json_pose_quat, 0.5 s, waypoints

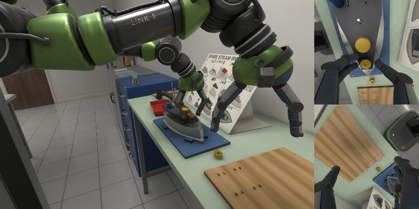R 508 -342 174, 0 0 -100, -76 65 0, 126, tips 0 -73 145, 12 71 147, -12 72 147. L 533 -68 95, -1 0 -100, 97 -23 -1, 36, tips 0 27 145, 12 -26 146, -12 -27 147. Base. Camera 235 -558 344, 31 89 -35, 93 -35 -8
{"right": {"position": [0.508, -0.342, 0.174], "rotation": [0.000, 0.419, -0.908, -0.002], "gripper": 0.126, "thumb": [0.000, -0.073, 0.145], "index": [0.012, 0.071, 0.147], "middle": [-0.012, 0.072, 0.147]}, "left": {"position": [0.533, -0.068, 0.095], "rotation": [0.003, -0.786, -0.619, 0.002], "gripper": 0.036, "thumb": [0.000, 0.027, 0.145], "index": [0.012, -0.026, 0.146], "middle": [-0.012, -0.027, 0.147]}, "base": [0.000, 0.000, 0.000]}

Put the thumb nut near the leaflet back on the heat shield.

{"right": {"middle": [-0.012, 0.071, 0.147]}, "left": {"position": [0.531, -0.072, 0.110], "rotation": [-0.001, -0.794, -0.608, 0.002], "thumb": [0.000, 0.028, 0.145], "middle": [-0.012, -0.026, 0.147]}}
